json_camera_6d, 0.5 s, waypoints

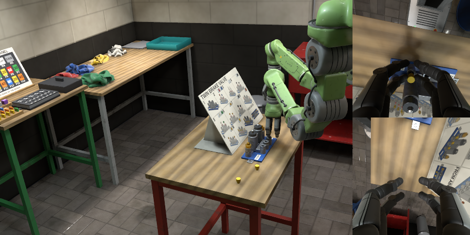R 483 -90 1931, 9 91 41, -96 -3 28, 32, tips 18 -24 146, 18 24 146, -18 24 147, -18 -24 146. L 432 68 1740, 9 91 41, -35 42 -84, 8, tips 18 12 147, 18 -12 146, -18 -14 147, -18 14 147. Base. Camera 882, -9 -91 -41
{"right": {"position": [0.483, -0.090, 1.931], "rotation": [-0.263, 0.418, -0.869, -0.961, -0.031, 0.276], "gripper": 0.032, "thumb": [0.018, -0.024, 0.146], "index": [0.018, 0.024, 0.146], "middle": [-0.018, 0.024, 0.147], "ring": [-0.018, -0.024, 0.146]}, "left": {"position": [0.432, 0.068, 1.740], "rotation": [0.931, 0.072, -0.357, -0.354, 0.416, -0.838], "gripper": 0.008, "thumb": [0.018, 0.012, 0.147], "index": [0.018, -0.012, 0.146], "middle": [-0.018, -0.014, 0.147], "ring": [-0.018, 0.014, 0.147]}, "base": [0.000, 0.000, 0.000]}

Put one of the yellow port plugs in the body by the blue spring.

{"right": {"position": [0.483, -0.090, 1.931], "rotation": [-0.263, 0.418, -0.869, -0.961, -0.031, 0.276], "gripper": 0.032, "thumb": [0.018, -0.024, 0.146], "index": [0.018, 0.024, 0.146], "middle": [-0.018, 0.024, 0.147], "ring": [-0.018, -0.024, 0.146]}, "left": {"position": [0.434, 0.077, 1.744], "rotation": [0.938, 0.066, -0.341, -0.337, 0.417, -0.844], "gripper": 0.021, "thumb": [0.018, 0.018, 0.147], "index": [0.018, -0.019, 0.146], "middle": [-0.018, -0.003, 0.140], "ring": [-0.018, 0.001, 0.139]}, "base": [0.000, 0.000, 0.000]}
